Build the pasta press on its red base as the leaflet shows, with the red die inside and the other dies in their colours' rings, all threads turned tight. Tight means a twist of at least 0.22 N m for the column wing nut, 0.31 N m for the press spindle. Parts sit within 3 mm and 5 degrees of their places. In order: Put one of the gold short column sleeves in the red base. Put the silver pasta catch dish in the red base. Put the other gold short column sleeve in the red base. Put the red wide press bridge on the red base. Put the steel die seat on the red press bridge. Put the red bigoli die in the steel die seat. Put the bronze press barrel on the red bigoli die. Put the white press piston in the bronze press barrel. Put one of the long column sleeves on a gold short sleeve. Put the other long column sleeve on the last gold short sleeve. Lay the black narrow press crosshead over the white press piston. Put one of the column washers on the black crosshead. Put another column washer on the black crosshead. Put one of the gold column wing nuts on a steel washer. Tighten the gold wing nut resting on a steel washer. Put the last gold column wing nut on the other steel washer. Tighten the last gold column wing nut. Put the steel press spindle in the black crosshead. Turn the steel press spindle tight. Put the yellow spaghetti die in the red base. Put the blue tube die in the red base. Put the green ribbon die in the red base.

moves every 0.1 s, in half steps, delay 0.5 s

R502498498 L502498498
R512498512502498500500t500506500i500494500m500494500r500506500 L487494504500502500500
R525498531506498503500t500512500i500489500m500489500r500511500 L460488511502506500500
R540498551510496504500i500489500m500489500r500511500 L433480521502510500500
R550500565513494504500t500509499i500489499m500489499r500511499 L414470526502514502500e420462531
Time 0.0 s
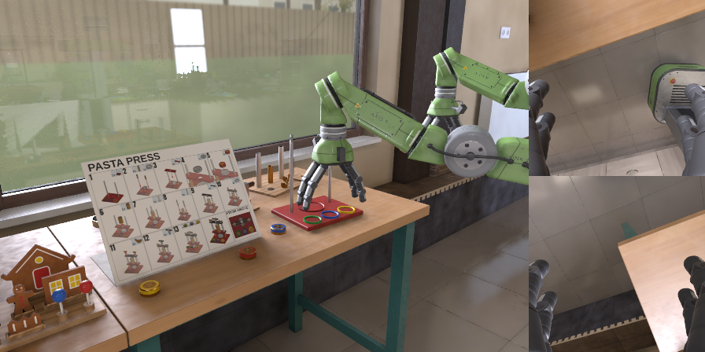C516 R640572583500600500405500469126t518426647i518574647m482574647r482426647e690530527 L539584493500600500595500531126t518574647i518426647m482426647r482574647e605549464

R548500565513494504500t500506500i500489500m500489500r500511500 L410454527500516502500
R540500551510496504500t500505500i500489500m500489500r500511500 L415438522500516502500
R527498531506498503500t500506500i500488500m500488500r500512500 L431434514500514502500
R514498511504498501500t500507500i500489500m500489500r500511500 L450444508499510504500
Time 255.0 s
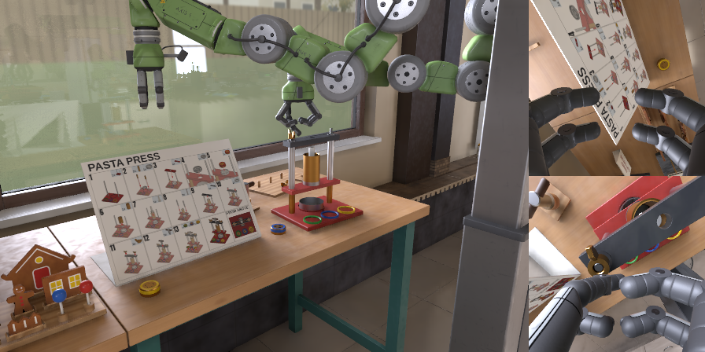C516 R523555561501600501600499503000t501504645i518511609m482511608r482489608e594513541 L433529507499600499523499403029t519523631i518477631m482477631r482523630e503492486

R529498544t500496501
R546498526t500498501
R552498503t500498501
R550498482t501501500
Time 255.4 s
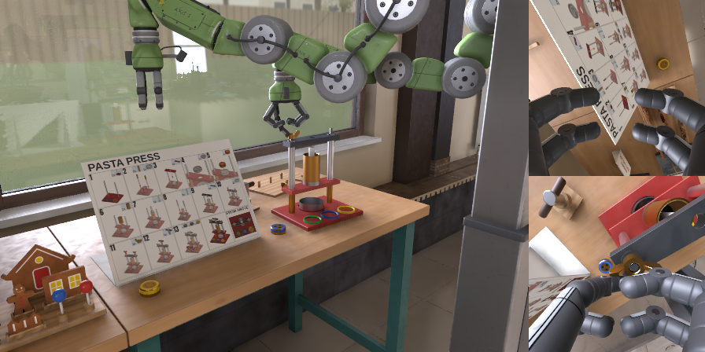C516 R515556565502600500600498503000t499501646i518511609m482511608r482489608e586511544 L432530507499600499523499403029t519523631i518477631m482477631r482523630e503492486

R537500464t501503499
R515500448t500505498
R493500448t499506497
R471500456t499505498
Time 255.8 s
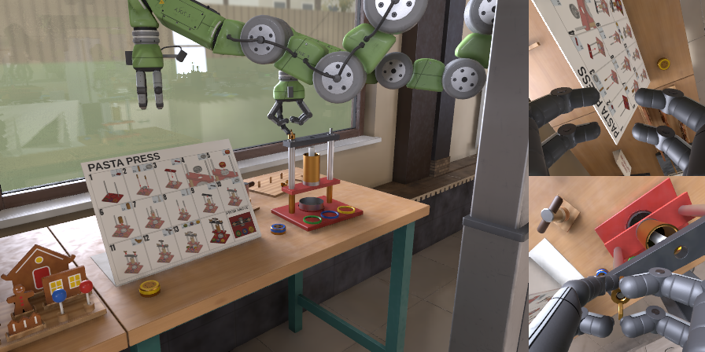C516 R521555571501600500600499503000t499495649i518511609m482511608r482489608e592512546 L432530507499600498523499403029t519523631i518477631m482477631r482523630e503492486

R457500476
R452500498
R460500522t499496501
R475500540
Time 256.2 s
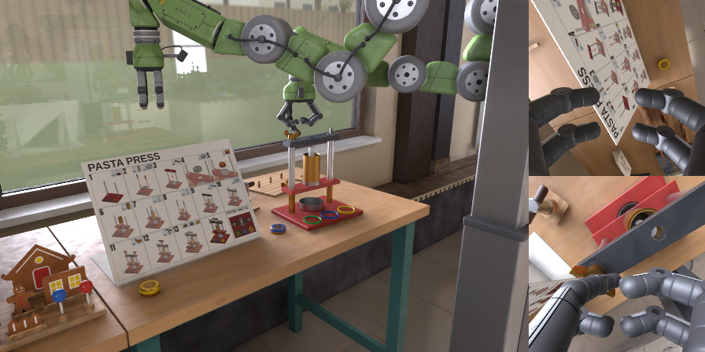C516 R525556564501600501600499503000t501500647i518511609m482511608r482489608e596514541 L433529507499600498523499403029t519523631i518477631m482477631r482523630e503492486

R498500548t500495502
R522500546t500495502
R530498536
Rt500499501
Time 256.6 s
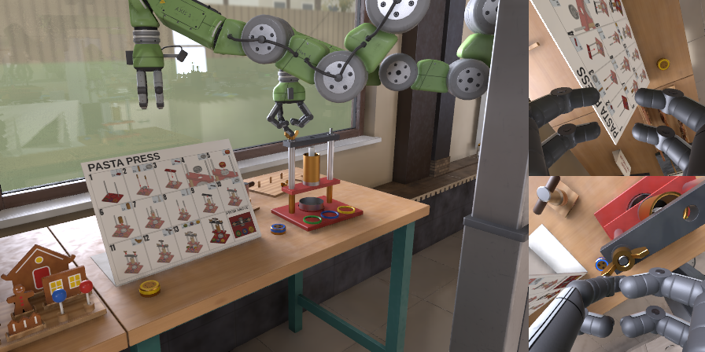C516 R516556562502600500600498503000t500505645i518511609m482511608r482489608e588512543 L433530507499600499523499403029t519523631i518477631m482477631r482523630e503492486

Rt500501500
Rt500502499
Rt501504499
R514500498
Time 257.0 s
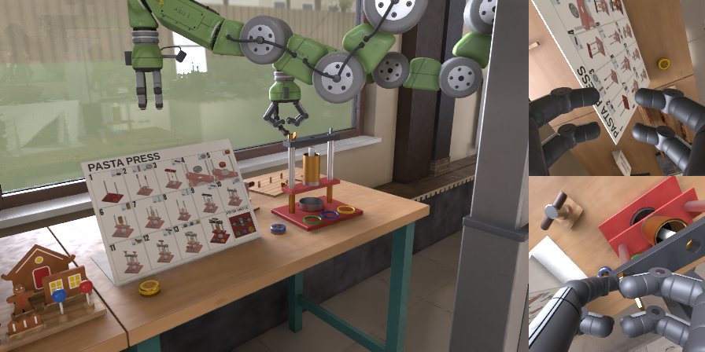C516 R517556571501600500600499503000t500497647i518511609m482511608r482489608e588511546 L432530507499600499523499403029t519523631i518477631m482477631r482523630e503492486

R535498496t501504498
R549498486t500503499
R546498469t500504498
R526498456
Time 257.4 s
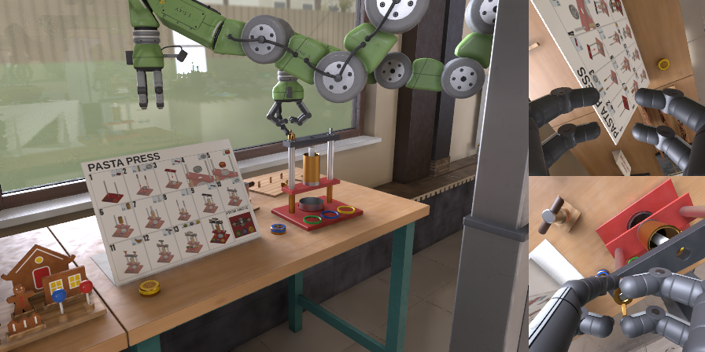C516 R518556572501600500600499503000t500497648i518511609m482511608r482489608e589511546 L432530507499600499523499403029t519523631i518477631m482477631r482523630e503492486

R501500447t500505498
R477500456
R458500471t499501499
R453500492t499498500
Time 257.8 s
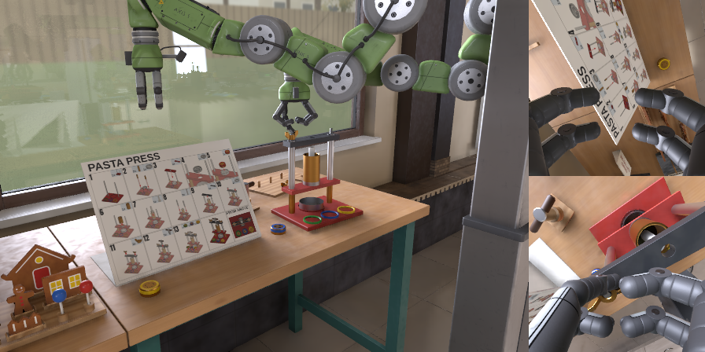C516 R525556569501600500600499503000t501498648i518511609m482511608r482489608e595514544 L432530507499600499523499403029t519523631i518477631m482477631r482523630e503492486

R457500515
R472500536t499495502
R492500549t500494503
R514500549t500495502
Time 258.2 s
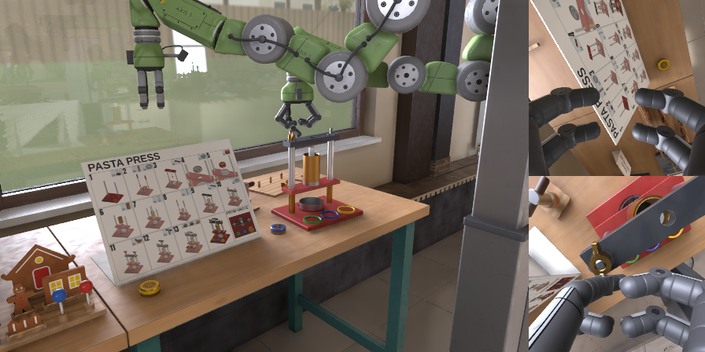C516 R522556561501600500600499503000t501506645i518511609m482511608r482489608e593514541 L433529507499600499523499403029t519523631i518477631m482477631r482523630e503492486

R536498539
R547498520t500498501
R553500499
R545500475t501502499
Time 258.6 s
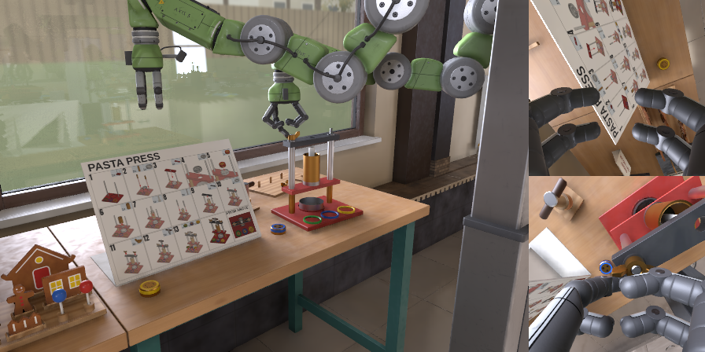C516 R515556566502600500600498503000t500502646i518511609m482511608r482489608e586511545 L432530507499600499523499403029t519523631i518477631m482477631r482523630e503492486

R532500457t501505498
R509498449t500505498
R484498451t499504498
R466500464t499502499
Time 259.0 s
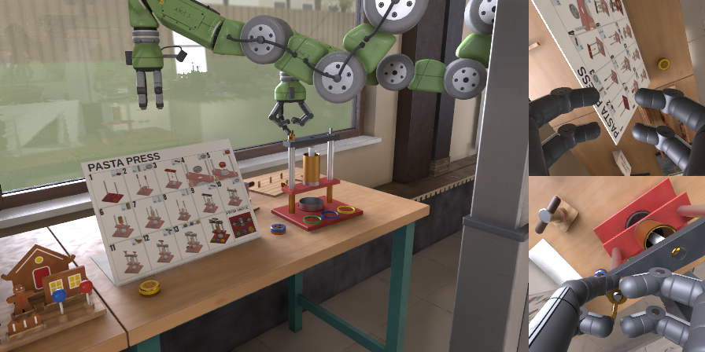C516 R522556571501600500600499503000t499495649i518511609m482511608r482489608e593513545 L432530507499600499523499403029t519523631i518477631m482477631r482523630e503492486

R454500482
R454502506
R462502530t499495502
R481500541t499495502
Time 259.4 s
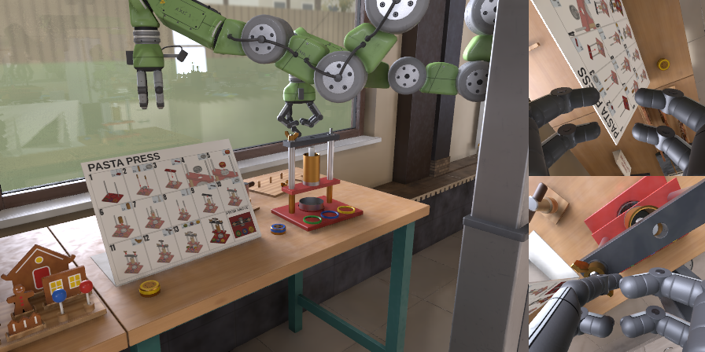C516 R525556563501600501600499503000t501501646i518511609m482511608r482489608e595515541 L433529507499600499523499403029t519523631i518477631m482477631r482523630e503492486

R500498545t500495502
R514498537
R520498526t500496502
R519486509t500499501
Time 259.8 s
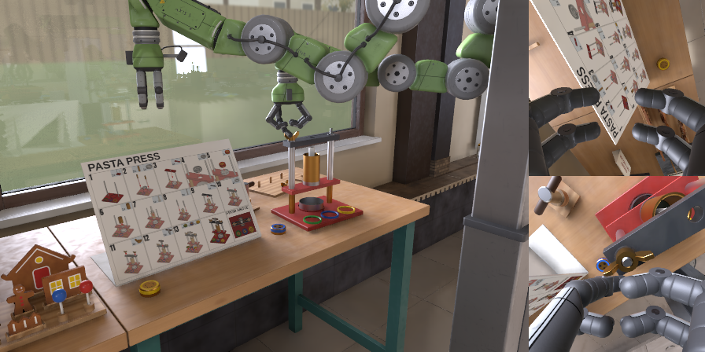C516 R515557563502600500600498503000t500503645i518511609m482511608r482489608e587512543 L432530507499600499523499403029t519523631i518477631m482477631r482523630e503492486

R515466496t501502500
R515458484
R520462475t501505498
R520476475t500503498
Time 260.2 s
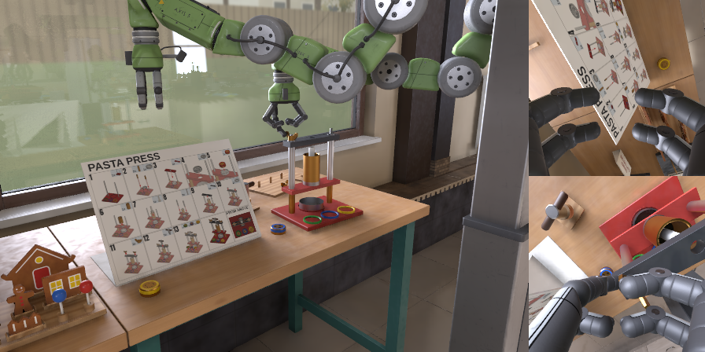C516 R516557570501600500600499503000t499497648i518511609m482511608r482489608e587512546 L432530507499600499523499403029t519523631i518477631m482477631r482523630e503492486

R513490484t500502499
hold
hold
hold
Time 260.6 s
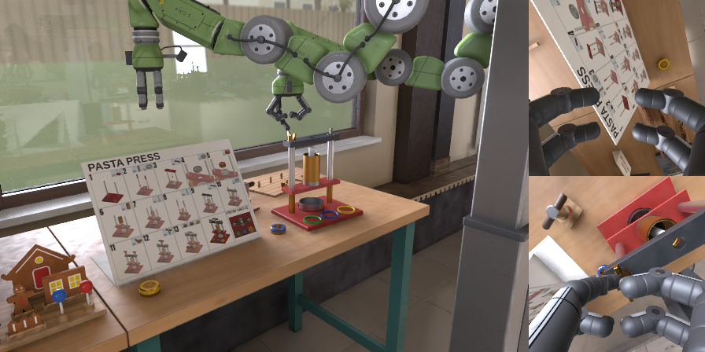C516 R519550568501600500600499503000t500498648i518511609m482511608r482489608e590508545 L432530507499600499523499403029t519523631i518477631m482477631r482523630e503492486

hold
Rt500499500m500500501
Rt503489504i500504511m500504512r500497511
Rt508467508i500520531m500520531r500480531
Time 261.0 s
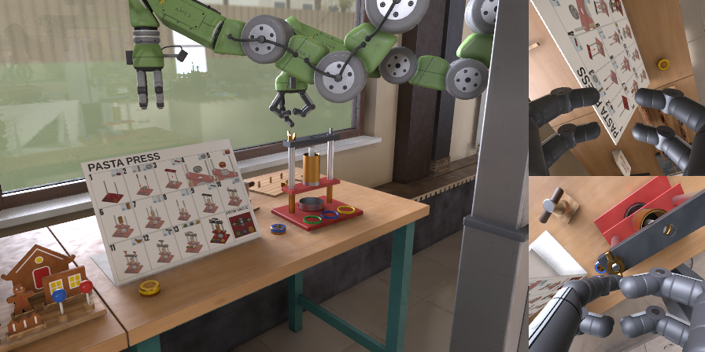C516 R520549566501600500600499503000t500500647i518511609m482511608r482489608e590508544 L433530507499600499523499403029t519523631i518477631m482477631r482523630e503492486

Rt513444505i500546538m500546538r500454538
Rt514442497i500556526m500556526r500444526
Rt510460494i500541510m500541510r500459510
Rt506477493i500524499m500524499r500476499
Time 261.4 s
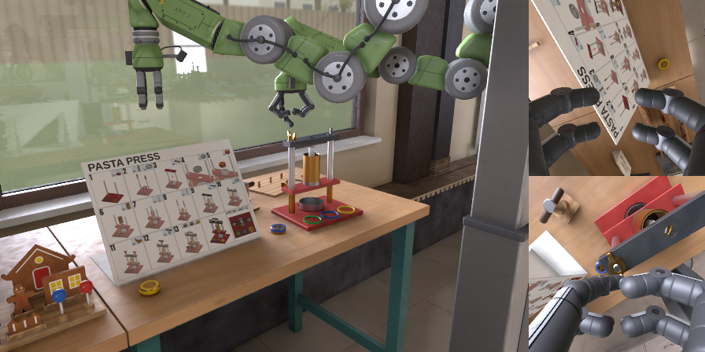C516 R520549566501600500600499503000t501498648i518511610m482511611r482488610e590508544 L432530507499600499523499403029t519523631i518477631m482477631r482523630e503492486

hold
hold
Rt501502499i500500499m500500499r500500499
Rt501505501i500491502m500492502r500509502
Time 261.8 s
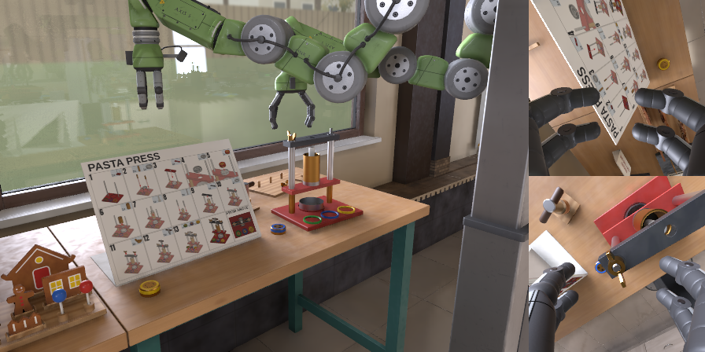C516 R520549566501600500600499503112t515436650i518564648m482564648r482435648e590508544 L432530507499600499523499403029t519523631i518477631m482477631r482523630e503492486

Rt500521506i500486504m500486504r500514504
Rt500521506i500486504m500486504r500514504
Rt500521505i500486503m500486503r500514503
Rt500513501i500486502m500486502r500514502
Rt500509501i500486502m500486502r500514502
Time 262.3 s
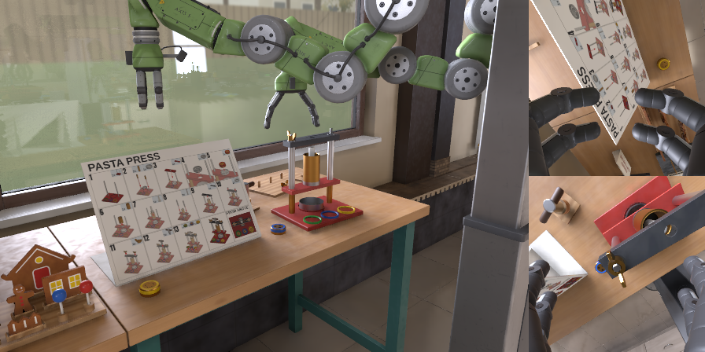C516 R520549566501600500600499503126t518428647i518572647m482573647r482427646e590508544 L432530507499600499523499403029t519523631i518477631m482477631r482523630e503492486

Rt500507500i500486501m500486501r500514501
Rt500507499i500486500m500486500r500514500
Ri500488500m500488500r500512500
Rt500506498i500490499m500490499r500510499
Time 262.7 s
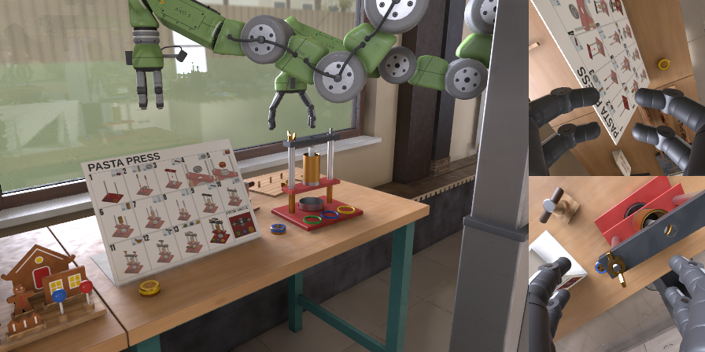C516 R520549566501600500600499503089t518451653i518556651m482557651r482444651e590508544 L432530507499600499523499403029t519523631i518477631m482477631r482523630e503492486

Rt500508498i500493499m500492499r500508499
Rt500519495i500483495m500482495r500518495
R504498499500490500500
R504498499500478500500t500511496
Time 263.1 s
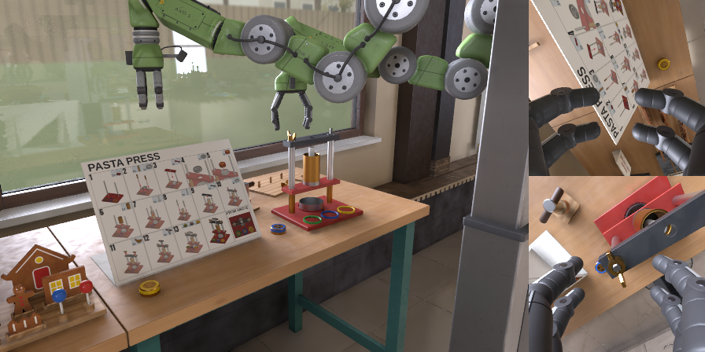C516 R520549566501600500600499503063t518461653i518540652m482540652r482460652e590508544 L432530507499600499523499403029t519523631i518477631m482477631r482523630e503492486

R504502499500466500500
R506508501500458502500
R506516501500458502500
R506522499500464502500
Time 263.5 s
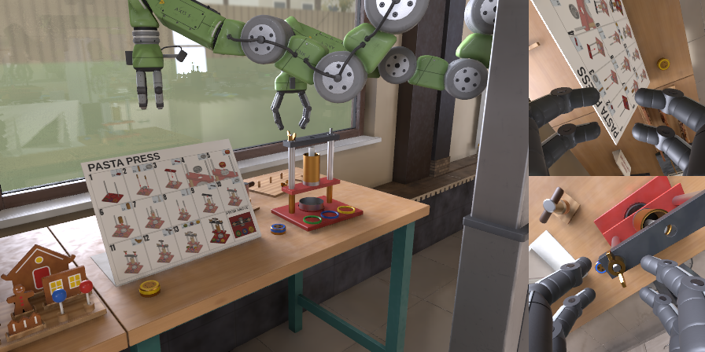C516 R520549566501600500600499504035t518475649i518526649m482526649r482475649e590508544 L432530507499600499523499403029t519523631i518477631m482477631r482523630e503492486

R504528499500478502500
R504530499
R504520501
hold
